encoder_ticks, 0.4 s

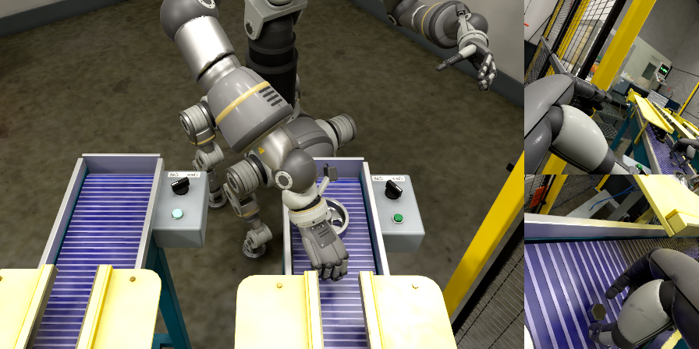R joints -64 136 42 67 97 -22 27, 743 -370 29, -1 0 -100, 100 1 -1, 18, tips 13 18 105, 13 60 106, 5 36 63, -8 34 56, -18 32 50. L joints 23 30 -7 115 88 -36 23, 583 106 163, 11 -98 -19, -96 -6 -28, 81, tips 13 10 103, 18 -89 104, 3 -89 105, -11 -90 102, -24 -88 86. Torso joints 215. Camera 1050 -711 770, -56 37 -74, 55 83 0
1320,3592,2531,2816,3149,1796,2354,18,13,18,105,13,60,106,5,36,63,-8,34,56,-18,32,50,2305,2389,1964,3354,3044,1639,2310,81,13,10,103,18,-89,104,3,-89,105,-11,-90,102,-24,-88,86,215

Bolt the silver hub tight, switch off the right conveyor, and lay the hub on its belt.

1287,3602,2542,2785,3163,1810,2335,18,13,18,105,13,60,106,5,37,62,-9,33,56,-18,32,50,2305,2389,1964,3353,3045,1639,2309,81,13,10,103,18,-89,104,3,-89,105,-11,-90,102,-24,-88,86,215
